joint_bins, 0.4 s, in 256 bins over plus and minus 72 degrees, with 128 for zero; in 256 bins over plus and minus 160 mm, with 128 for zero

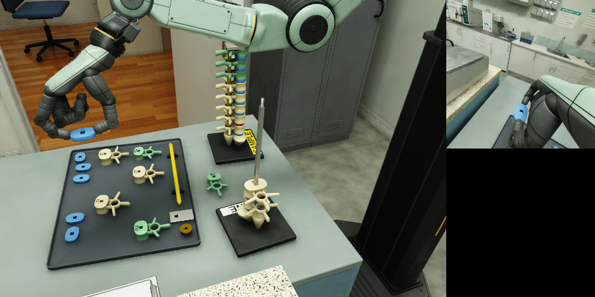R joints 6 40 66 20 -70 1, 833 23 306, 2 34 -94, 100 -2 1, 23, tips 22 27 129, 22 85 131, 8 53 82, -13 50 73. Torso joints 802. Base. Camera 766 610 686, -26 -75 -60, -95 32 0

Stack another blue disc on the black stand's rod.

129 110 166 128 109 133 17 129 130 128 129 126 127 128 128 126 128 129 126 128 128 128 128
